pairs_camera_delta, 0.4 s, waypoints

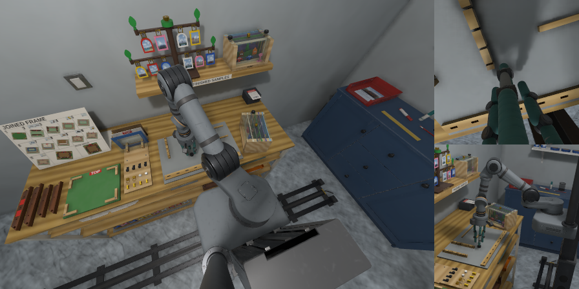R -170 43 926, 0 54 84, 70 -60 39, 39. Camera 864, 0 -54 -84

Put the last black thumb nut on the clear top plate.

position x=+2 y=+19 z=+27 grip=-1
